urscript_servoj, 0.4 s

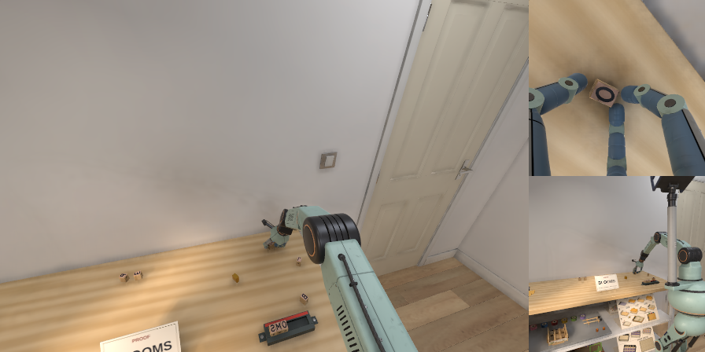R joints 6 59 63 23 29 49, 727 -36 829, 41 13 -90, 29 -96 0, 31, tips 0 -43 147, 12 7 147, -12 7 146. Torso joints 285. Base. Camera 60 187 1566, 86 -22 -46, -25 -97 0
servoj([0.1047, 1.0348, 1.0963, 0.3956, 0.4997, 0.8622])
rq_move(199)
set_thumb([0.000, -0.043, 0.147])
set_index([0.012, 0.007, 0.147])
set_middle([-0.012, 0.007, 0.146])
set_torso([0.285])
set_base([0.000, 0.000, 0.0000])

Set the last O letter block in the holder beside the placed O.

servoj([0.1048, 1.0340, 1.0975, 0.3966, 0.4991, 0.8610])
rq_move(223)
set_thumb([0.000, -0.033, 0.147])
set_index([0.006, 0.003, 0.145])
set_middle([-0.006, 0.004, 0.145])
